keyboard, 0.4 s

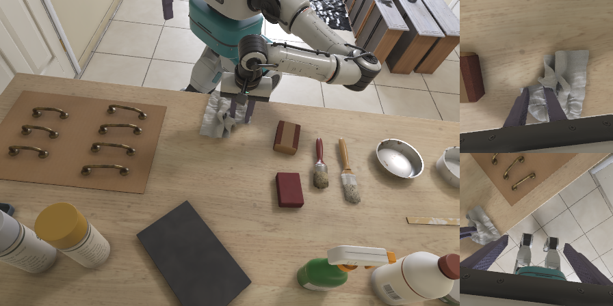R -169 416 751, 0 100 0, -65 0 76, 128. L 85 652 566, 0 99 12, -100 0 7, 32. Camera 666, 7 83 55, 100 -8 0

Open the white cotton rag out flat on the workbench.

L> a6 s82 k3
